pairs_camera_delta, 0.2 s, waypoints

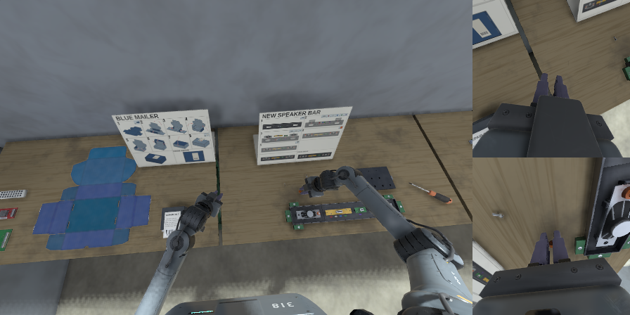R 359 179 909, -18 38 91, 11 92 -37, 13. L -83 170 764, 27 -16 95, 88 44 -18, 16. Base. Head -4 68. Camera 945, 0 -38 -93

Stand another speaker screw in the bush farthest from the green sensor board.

R: position x=-1 y=-12 z=-34 rotation rx=+0.1 ry=-1.4 rz=-4.1 grip=-4 | L: position x=+0 y=+0 z=+0 | base forward=+0 left=+0 turn_left=+0.0
